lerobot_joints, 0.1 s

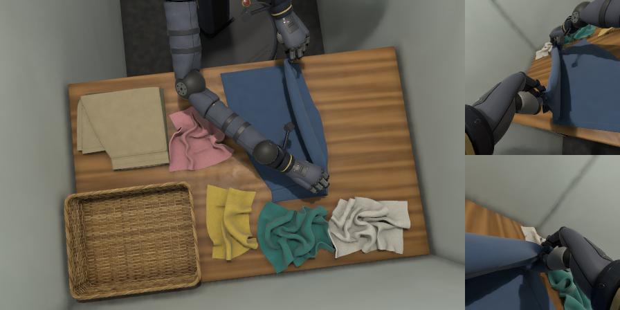R joints 46 32 -31 64 72 -28 -29, 773 -268 80, 54 22 -81, 75 31 58, 0, tips 11 50 120, 19 61 125, 1 61 126, -13 54 122, -28 56 110. L joints 92 1 -95 120 42 -104 108, 415 -99 155, 23 -3 -97, -97 11 -24, 0, tips 18 -53 119, 23 -64 127, 3 -54 124, -13 -51 122, -28 -53 109. Torso joints 638. Base. Camera 609 -501 1169, -7 6 -100, 65 76 0
{"right_j1.pos": 46.4, "right_j2.pos": 32.3, "right_j3.pos": -31.4, "right_j4.pos": 63.6, "right_j5.pos": 72.2, "right_j6.pos": -27.7, "right_j7.pos": -29.2, "right_grip.pos": 0, "right_thumb_x.pos": 11.4, "right_thumb_y.pos": 50.2, "right_thumb_z.pos": 119.7, "right_index_x.pos": 19.1, "right_index_y.pos": 61.2, "right_index_z.pos": 125.4, "right_middle_x.pos": 1.5, "right_middle_y.pos": 61.0, "right_middle_z.pos": 126.4, "right_ring_x.pos": -12.9, "right_ring_y.pos": 54.2, "right_ring_z.pos": 122.2, "right_little_x.pos": -27.6, "right_little_y.pos": 56.0, "right_little_z.pos": 109.6, "left_j1.pos": 91.9, "left_j2.pos": 1.3, "left_j3.pos": -94.8, "left_j4.pos": 120.0, "left_j5.pos": 41.9, "left_j6.pos": -103.6, "left_j7.pos": 108.5, "left_grip.pos": 0, "left_thumb_x.pos": 18.1, "left_thumb_y.pos": -53.5, "left_thumb_z.pos": 118.6, "left_index_x.pos": 23.2, "left_index_y.pos": -64.3, "left_index_z.pos": 126.9, "left_middle_x.pos": 3.5, "left_middle_y.pos": -53.7, "left_middle_z.pos": 124.1, "left_ring_x.pos": -12.8, "left_ring_y.pos": -51.4, "left_ring_z.pos": 121.8, "left_little_x.pos": -28.1, "left_little_y.pos": -53.0, "left_little_z.pos": 108.9, "t1.pos": 637.8, "forward.pos": 0.0, "left.pos": 0.0, "turn_left.pos": 0.0}

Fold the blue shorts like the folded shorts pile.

{"right_j1.pos": 44.1, "right_j2.pos": 33.0, "right_j3.pos": -30.2, "right_j4.pos": 64.5, "right_j5.pos": 74.4, "right_j6.pos": -25.9, "right_j7.pos": -31.8, "right_grip.pos": 0, "right_thumb_x.pos": 20.8, "right_thumb_y.pos": 79.7, "right_thumb_z.pos": 100.6, "right_index_x.pos": 20.0, "right_index_y.pos": 36.0, "right_index_z.pos": 114.2, "right_middle_x.pos": 4.3, "right_middle_y.pos": 45.1, "right_middle_z.pos": 118.5, "right_ring_x.pos": -12.8, "right_ring_y.pos": 54.5, "right_ring_z.pos": 122.0, "right_little_x.pos": -27.5, "right_little_y.pos": 56.0, "right_little_z.pos": 109.6, "left_j1.pos": 88.3, "left_j2.pos": -2.5, "left_j3.pos": -96.2, "left_j4.pos": 117.9, "left_j5.pos": 38.9, "left_j6.pos": -104.0, "left_j7.pos": 108.8, "left_grip.pos": 0, "left_thumb_x.pos": 20.8, "left_thumb_y.pos": -79.3, "left_thumb_z.pos": 100.6, "left_index_x.pos": 19.4, "left_index_y.pos": -34.1, "left_index_z.pos": 113.4, "left_middle_x.pos": 4.5, "left_middle_y.pos": -44.4, "left_middle_z.pos": 119.5, "left_ring_x.pos": -12.8, "left_ring_y.pos": -51.4, "left_ring_z.pos": 121.8, "left_little_x.pos": -28.0, "left_little_y.pos": -53.0, "left_little_z.pos": 108.9, "t1.pos": 641.7, "forward.pos": 0.0, "left.pos": 0.0, "turn_left.pos": 0.0}
